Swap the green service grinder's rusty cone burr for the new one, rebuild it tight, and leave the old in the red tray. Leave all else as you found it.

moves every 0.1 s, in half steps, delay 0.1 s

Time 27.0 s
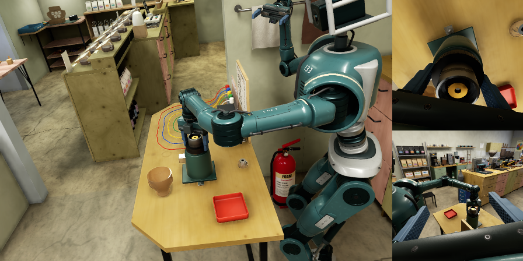C531 R564571578448506415416479550110e600642622 L478669500500600500591500458082e507610430

L501500502500396500500
L499500502500394500500
Re501500502 L498500501500396500500e501494502
L498500501500396500500
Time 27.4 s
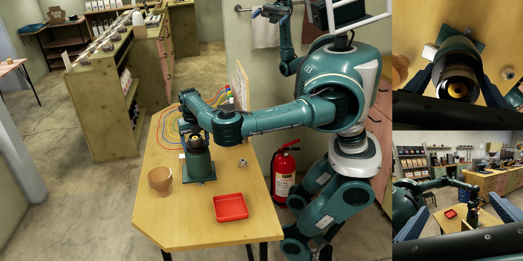C531 R564571578448506415416479550110e600642622 L478669500500600500594500534082e507610430

L498500501500394500500
L498500501500394500500
L498500501500396500500
L498500501500396500500
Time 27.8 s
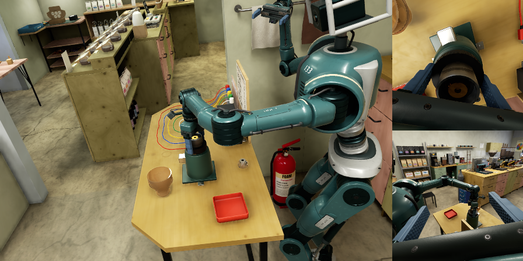C531 R564571578448506415416479550110e600642622 L479669500500600501542499591082e507609430

L498500501500396500500
L498500501500394500500e499494504
L498500501500394500500
L498500501500396500500
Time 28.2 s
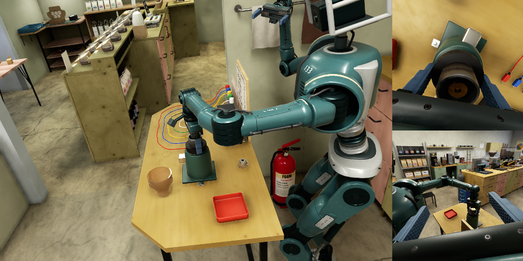C531 R564571578448506415416479550110e600642622 L479669500500600501457499590082e507608430

L498500501500396500500
L498500501500394500500
L498500501500404500500
L498500499500420500500
